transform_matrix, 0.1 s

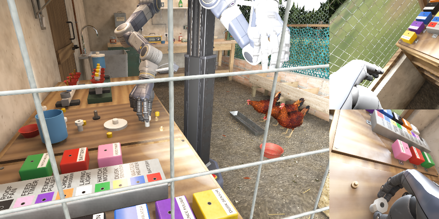R 501 234 900, 0 0 -100, 87 49 0, 25, tips 15 25 125, 24 65 126, 6 66 126, -10 40 66, -21 39 59. L 322 552 1110, 0 0 -100, -77 -64 0, 96, tips 15 12 123, 21 -106 124, 4 -106 125, -13 -107 122, -28 -104 102. Base. Camera 953 811 1221, -64 -67 -38, -72 69 -2
right matrix: -0.490 0.871 0.002 0.501 0.871 0.490 -0.004 0.234 -0.004 0.000 -1.000 0.900; gripper: 0.025; thumb: 0.015 0.025 0.125; index: 0.024 0.065 0.126; middle: 0.006 0.066 0.126; ring: -0.010 0.040 0.066; little: -0.021 0.039 0.059
left matrix: 0.641 -0.767 -0.002 0.322 -0.767 -0.641 0.000 0.552 -0.001 0.002 -1.000 1.110; gripper: 0.096; thumb: 0.015 0.012 0.123; index: 0.021 -0.106 0.124; middle: 0.004 -0.106 0.125; ring: -0.013 -0.107 0.122; little: -0.028 -0.104 0.102
base: 0.000 0.000 0.000

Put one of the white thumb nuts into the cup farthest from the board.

right matrix: -0.490 0.872 0.002 0.502 0.872 0.490 -0.004 0.234 -0.005 -0.001 -1.000 0.901; gripper: 0.010; thumb: 0.016 0.032 0.123; index: 0.023 0.063 0.124; middle: 0.006 0.064 0.124; ring: -0.010 0.040 0.065; little: -0.021 0.039 0.058
left matrix: 0.641 -0.767 -0.003 0.322 -0.767 -0.641 0.000 0.552 -0.002 0.002 -1.000 1.110
